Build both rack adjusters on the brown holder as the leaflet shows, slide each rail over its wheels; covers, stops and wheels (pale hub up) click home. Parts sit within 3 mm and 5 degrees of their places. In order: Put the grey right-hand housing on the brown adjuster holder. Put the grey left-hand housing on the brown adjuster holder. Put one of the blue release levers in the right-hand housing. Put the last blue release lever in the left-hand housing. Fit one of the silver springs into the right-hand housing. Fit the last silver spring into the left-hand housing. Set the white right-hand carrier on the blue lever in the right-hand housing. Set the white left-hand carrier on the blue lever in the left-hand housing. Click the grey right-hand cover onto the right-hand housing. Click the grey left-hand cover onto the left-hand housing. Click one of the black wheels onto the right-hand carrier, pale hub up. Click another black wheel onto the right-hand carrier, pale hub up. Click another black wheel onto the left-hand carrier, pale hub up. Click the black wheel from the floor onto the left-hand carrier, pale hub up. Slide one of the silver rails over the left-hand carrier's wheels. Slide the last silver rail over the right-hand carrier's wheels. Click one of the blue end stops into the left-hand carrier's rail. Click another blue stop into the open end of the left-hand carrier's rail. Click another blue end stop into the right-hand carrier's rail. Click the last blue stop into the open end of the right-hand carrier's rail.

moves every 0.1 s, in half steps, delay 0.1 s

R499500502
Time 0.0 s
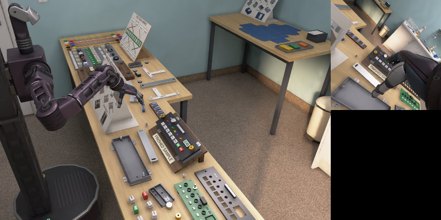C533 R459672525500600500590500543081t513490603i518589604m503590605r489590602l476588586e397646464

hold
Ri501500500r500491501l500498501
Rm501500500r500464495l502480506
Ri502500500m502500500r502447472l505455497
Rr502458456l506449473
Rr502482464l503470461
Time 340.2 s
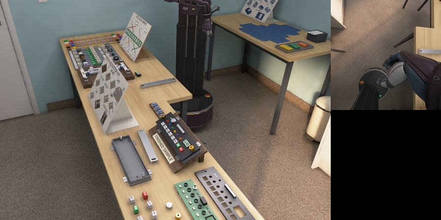C533 R583665757525574562492566425036t513515605i520564606m505564605r491534555l482533550e512608773

B466511529
B480507518
hold
hold
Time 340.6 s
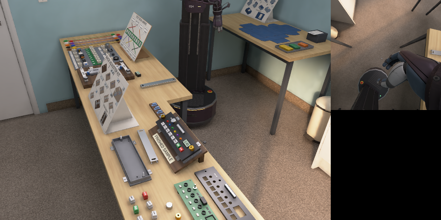C533 R596665772520574564497565424036t513515605i520564606m505564605r491534555l482533550e522608780

hold
hold
hold
hold
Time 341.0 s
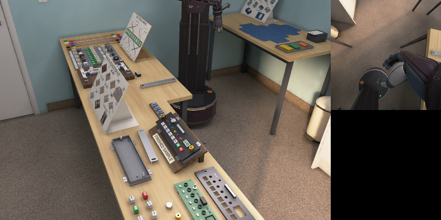C533 R596666770521574564498566425036t513515605i520564606m505564605r491534555l482533550e522608780

hold
hold
hold
R501504502
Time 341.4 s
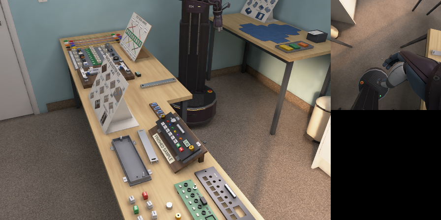C533 R596665771521574564498566425036t513515605i520564606m505564605r491534555l482533550e522608780

R501510502e500510500
R501516502e500518500
R501522502e500524500
R501528502e500530500
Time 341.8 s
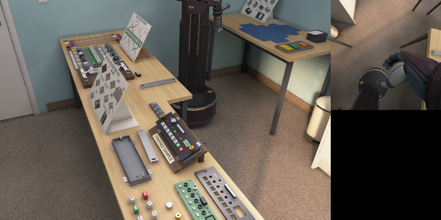C533 R596668771521574564498566425036t513515605i520564606m505564605r491534555l482533550e522611780

R501536502e500536500
R502542501e500542500
R502546501e502544499
R501550502e500548500
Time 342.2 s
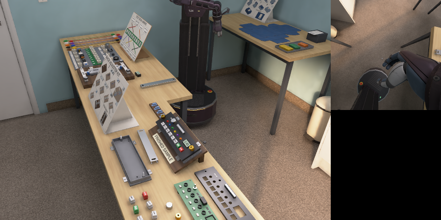C533 R596676771521574564498566425036t513515605i520564606m505564605r491534555l482533550e522620780

R501550502e500548500
R501548502e500548500
R501546502e500546500
R501544502e500544500
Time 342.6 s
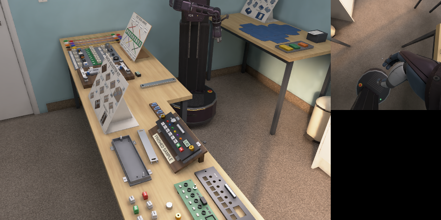C533 R596686771521574564498566425036t513515605i520564606m505564605r491534555l482533550e522627780

R501542502e500544500
R501542502e500544500
R501544502e500546500
R501546502e500546500
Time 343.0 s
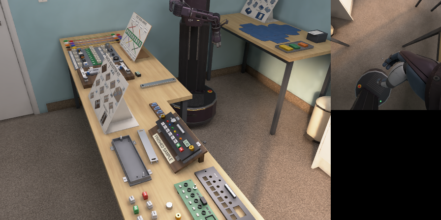C533 R596695771521574564498566425036t513515605i520564606m505564605r491534555l482533550e522637780

R501546502e500546500
R501546502e500546500
R501546502e500548500
R501544502e500546500
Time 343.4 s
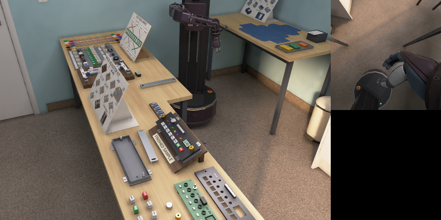C533 R596706771521574564498566425036t513515605i520564606m505564605r491534555l482533550e522649780

R502546501e500546500
R502542501e500542500
R501538502e500538500
R501538502e500538500
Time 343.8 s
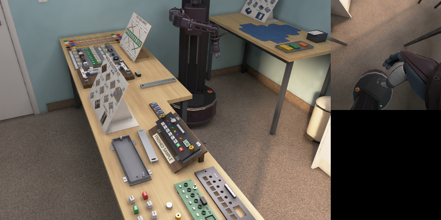C533 R596715771521574564498566425036t513515605i520564606m505564605r491534555l482533550e522658780

R500538500e500540500
R501540502e500542500
R501544502e500544500
R501542502e500542500
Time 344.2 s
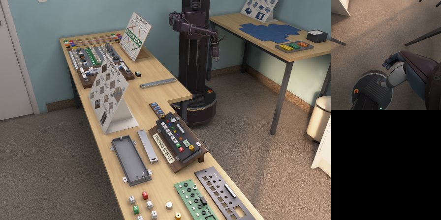C533 R596724771521574564498566425036t513515605i520564606m505564605r491534555l482533550e522667780

R501540502e500542500
R501542502e500542500
R500542500e500542500
R502542499e500542500
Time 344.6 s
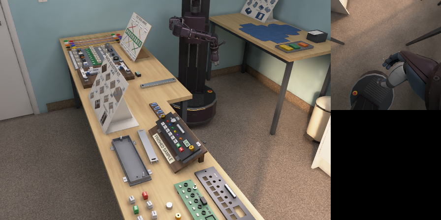C533 R596733771521574564498566425036t513515605i520564606m505564605r491534555l482533550e522676780

R502540501e500540500
R501538502e500538500
R501538502e500538500
R501536502e500538500
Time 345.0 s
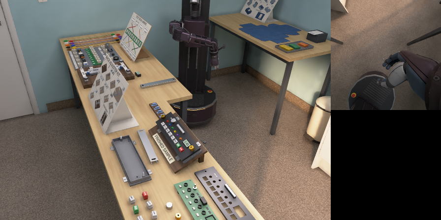C533 R596740771521574564498566425036t513515605i520564606m505564605r491534555l482533550e522682780

R501536502e500538500
R500536500e500538500
R500538500e500538500
R501536502e500538500
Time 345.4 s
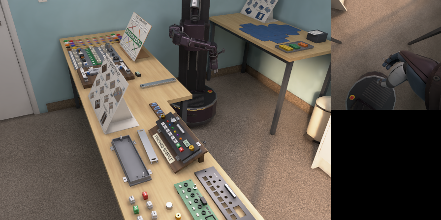C533 R596749771521574564498566425036t513515605i520564606m505564605r491534555l482533550e522692780

R501538502e500540500
R501540502e500540500
R501542502e500540500
R501538502e500538500
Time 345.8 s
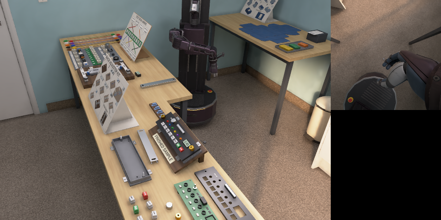C533 R596757771521574564498566425036t513515605i520564606m505564605r491534555l482533550e522700780

R501534502e500536500
R500528500e500532500
R500520500e501526502
R502512501
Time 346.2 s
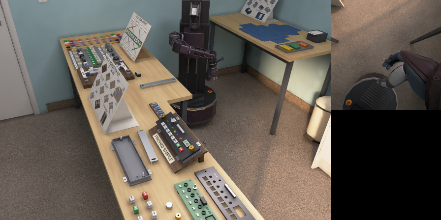C533 R596764771521574564498566425036t513515605i520564606m505564605r491534555l482533550e522706780

R502506501
hold
hold
hold
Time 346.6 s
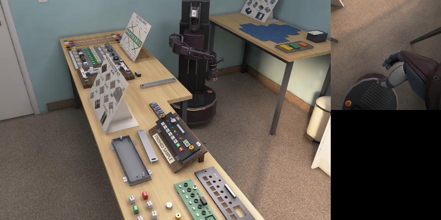C533 R596765771521574564498566425036t513515605i520564606m505564605r491534555l482533550e522708780

R501502502
R501506502e498508501
R500514500e498514501
R500522500e500524500
R500532500e500532500
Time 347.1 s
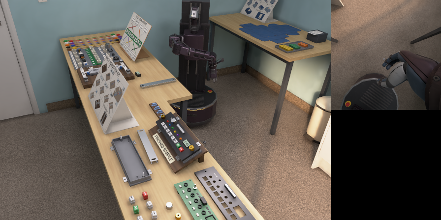C533 R596767771521574564498566425036t513515605i520564606m505564605r491534555l482533550e522711780

R501540502e500542500
R501548502e500548500
R501554502e500552500
R500558500e499554498
